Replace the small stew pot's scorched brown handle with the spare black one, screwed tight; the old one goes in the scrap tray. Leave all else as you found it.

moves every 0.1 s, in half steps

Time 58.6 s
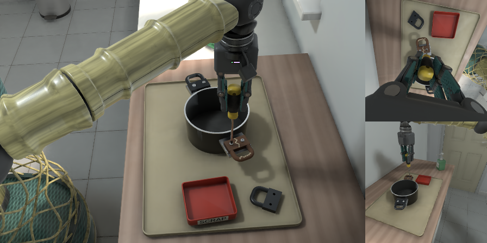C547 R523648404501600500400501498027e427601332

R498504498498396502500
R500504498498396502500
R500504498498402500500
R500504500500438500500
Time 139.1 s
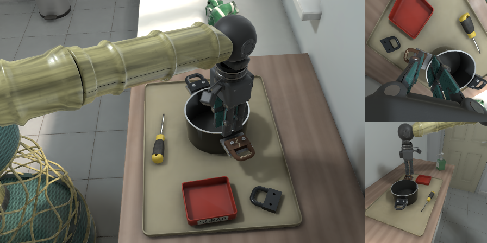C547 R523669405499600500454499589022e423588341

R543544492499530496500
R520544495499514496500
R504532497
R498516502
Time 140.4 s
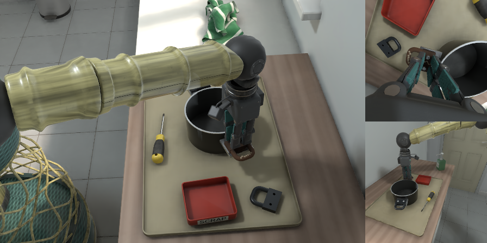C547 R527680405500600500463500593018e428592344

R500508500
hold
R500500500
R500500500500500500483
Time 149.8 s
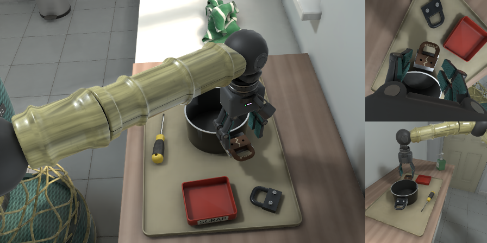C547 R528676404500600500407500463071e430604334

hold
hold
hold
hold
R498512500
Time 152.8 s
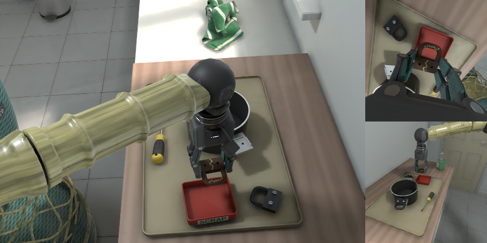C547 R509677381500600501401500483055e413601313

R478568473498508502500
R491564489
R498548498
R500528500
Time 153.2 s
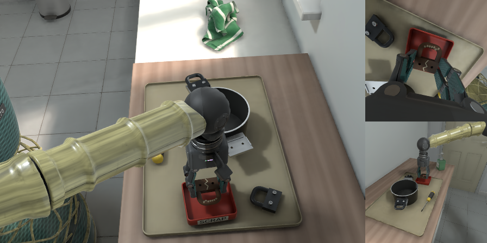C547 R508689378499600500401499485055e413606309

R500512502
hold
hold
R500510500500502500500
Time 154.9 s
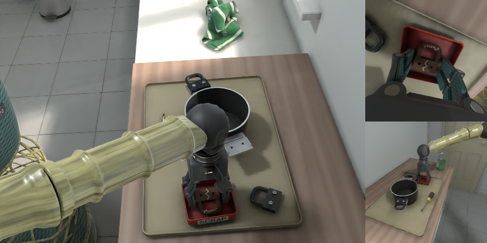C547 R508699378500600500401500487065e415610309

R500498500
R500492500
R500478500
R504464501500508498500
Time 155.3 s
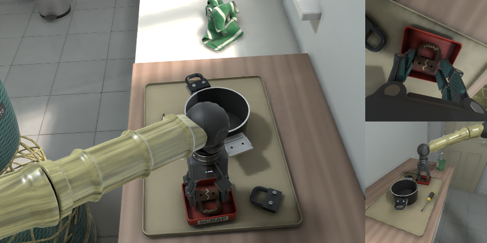C547 R508697378500600500401500487062e414609309

R512452500500520498500
R524458499500538500510
R538476497500564500500
R550492497500582500500e524476543
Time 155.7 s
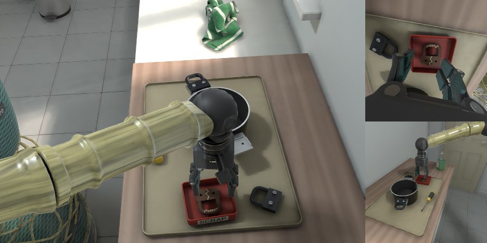C547 R513689378500600500401500517071e415605313

R556496497500592500500
R558496496500598500500
R560498496500600498500
R560498496500600498500
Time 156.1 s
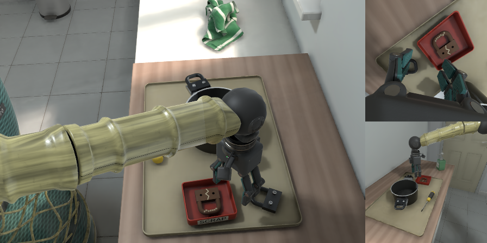C547 R526688377500600500437500578072e422601324

R558498496500598498500
R558498494500598498500
R558498494500596498500e532496560
R552500497500584500500
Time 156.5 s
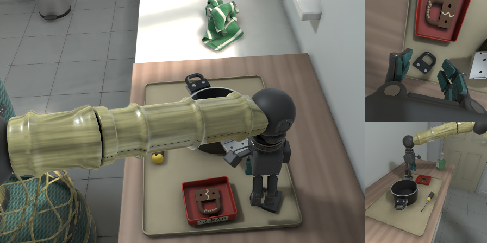C547 R538688376500600501507499600072e429601335

R540500499498566498500
R524508499498544498500
R512516498500522498500
R504516499
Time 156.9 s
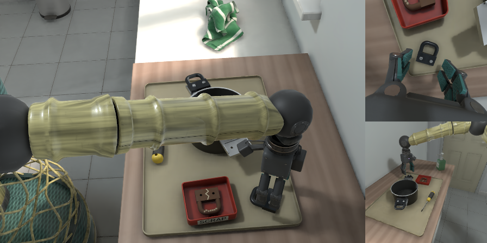C547 R545690375500600500541500591072e433602342

R500506500500502500500
hold
hold
hold
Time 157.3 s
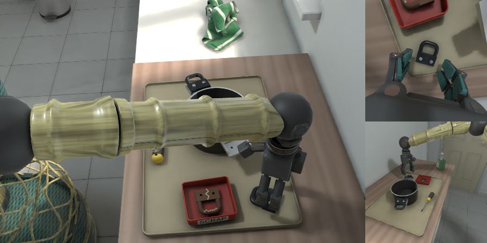C547 R545691375500600500542500591072e433602342

hold
R500516502
R502530502500498500500
R504536501
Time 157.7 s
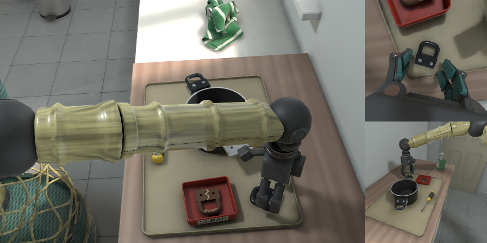C547 R545695375500600500541500591072e434604342

R502532500
R500524500
R500514500
hold
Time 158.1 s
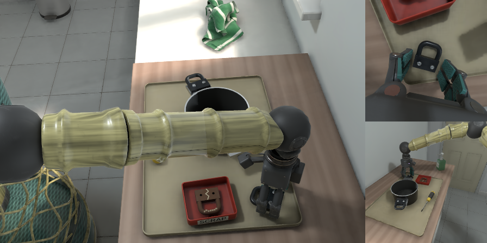C547 R545700375500600500541500591072e435607342

hold
R498498502500500500476
hold
R500500500
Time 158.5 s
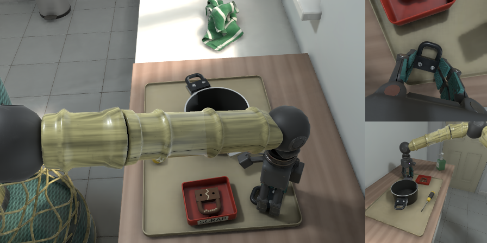C547 R545700375500600500541500591055e435607342

hold
hold
hold
R500498500500500500490
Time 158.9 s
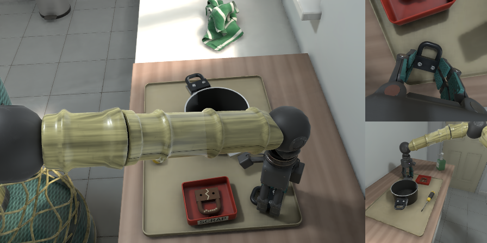C547 R545700375500600500542500591055e435607342

R500484502500498500500
R498470502500494500500
R495460507500476500500
R490456513500456500500
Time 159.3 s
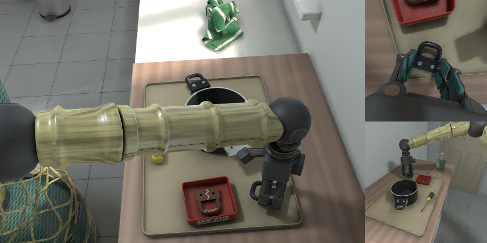C547 R545693376500600500529500596055e434605341

R484450518500430500500
R481442525500410500500e484484486
R479440527500402500500e486484488
R479440527498398500500
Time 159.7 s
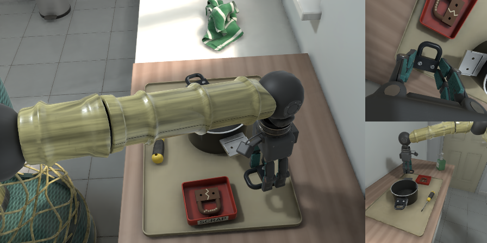C547 R541681381500600500463500593055e431602338

R479440525498398502500
R479440525500398502500
R481440527500398502500
R480442529500396502500
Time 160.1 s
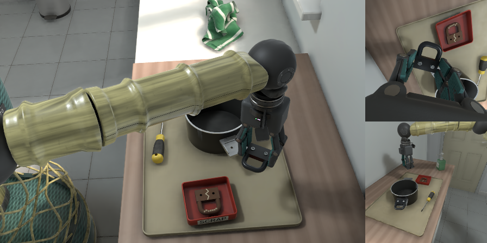C547 R536668387500600500408500540055e428601334

R480450529500398500500
R481464525500402500500
R484496520500418502500
R488532518500438502500
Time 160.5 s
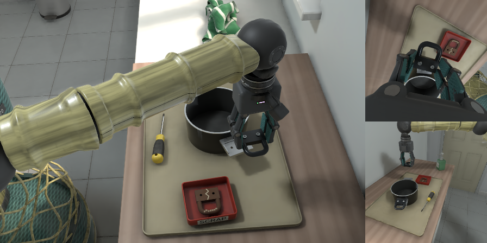C547 R532663392500600500403500474055e428602332

R493558511500464500500
R496568503500484500500e507522491
R498554500
R498534502
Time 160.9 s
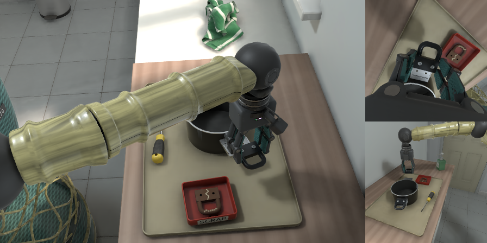C547 R532676393500600500407500463055e429607330

R500514500
R500504500
hold
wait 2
R497498506
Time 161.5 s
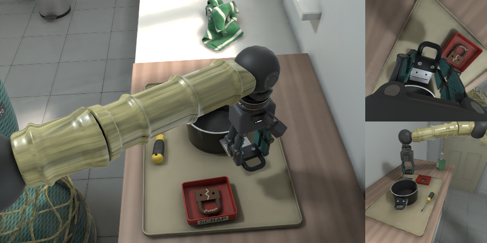C547 R532677393500600500407500463055e430608330

R494500517
R488504532
R483508541
R483508543500498500500
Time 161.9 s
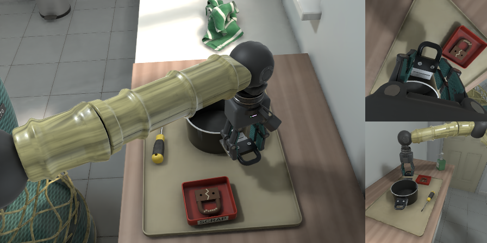C547 R529678399500600500407500463055e430607331

R487506536
R491506523
R495508511
R498510502
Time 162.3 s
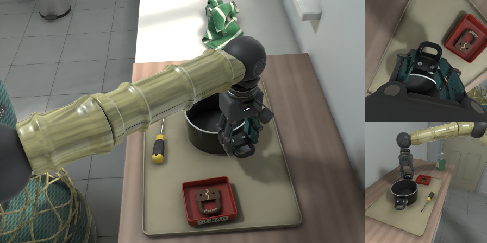C547 R527680404500600500407500462055e431607333

R498512500
R500512500
R500510500
R500510500
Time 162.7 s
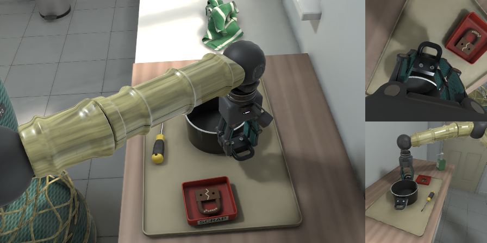C547 R527682404500600500407500462055e431608333

hold
hold
R500500500
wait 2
R500500502
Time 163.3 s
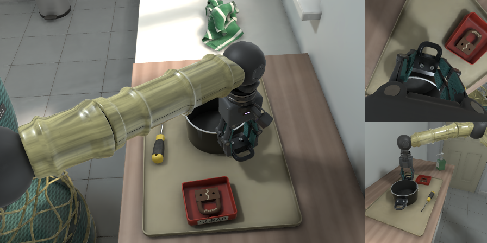C547 R527683404500600500407500463055e431608332

R500500502500500500510
hold
hold
hold
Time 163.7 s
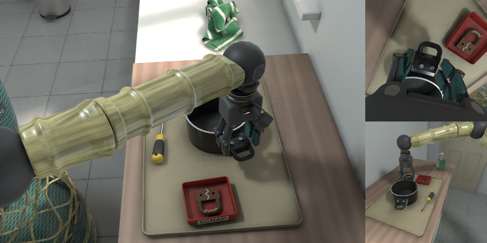C547 R527683404500600500407500463065e432608333

R500496500
R500486500
R494474503500502500500
R479462509500504500500
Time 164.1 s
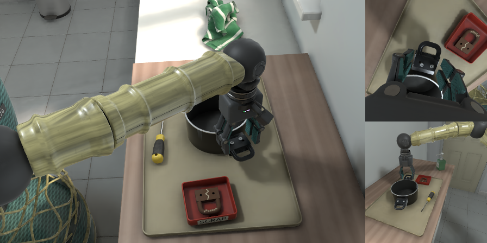C547 R527680404500600500407500463065e431607333

R460460515500510500500
R433470525500516500500
R411482532500522500480
R396490538500526500500
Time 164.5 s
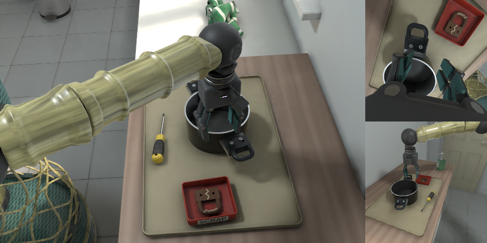C547 R513673409501600500404501474065e424599329

R390492541500528502500
R389490543500526502500
R394492540500526502500
R404500537500524502500
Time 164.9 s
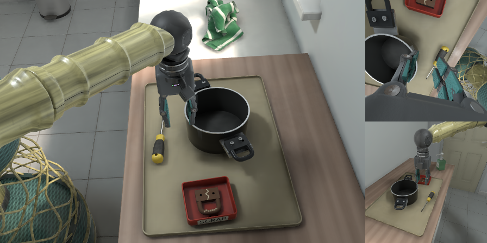C547 R490672418501600500400501494045e415590326

R423516530502518502500e478474501
R450536519502512502500
R473544510500508502500
R491538505
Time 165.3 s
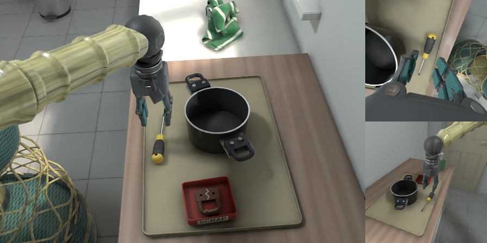C547 R478678422501600500400501504045e413587326

R498522502
R500508500
R500502500
hold
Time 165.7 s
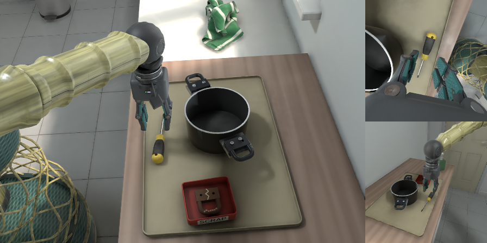C547 R478681422500600500400500504045e414588326

hold
hold
R499508494500500500490
R500520486
R501536476500502500500
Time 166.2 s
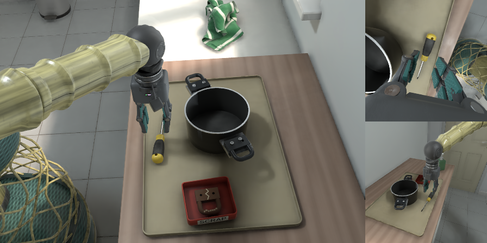C547 R478683421500600500400500504036e414589325

R500550470
R501554476500502500500
R500550484
R499542492
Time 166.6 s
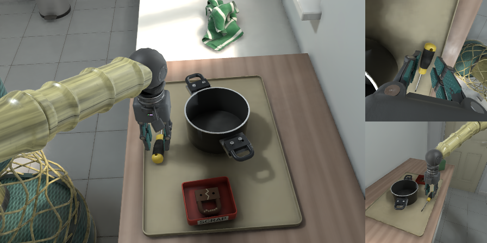C547 R478694415500600500400500506035e415594322

R498536498
R500526500
R500516502
hold
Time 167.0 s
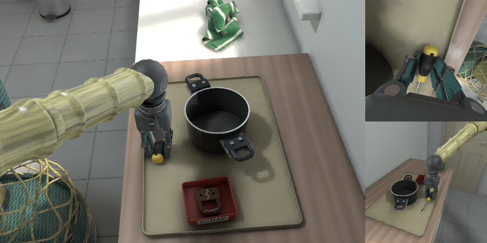C547 R478700415500600500400500506035e417596322

hold
R500500500500500500465
hold
hold
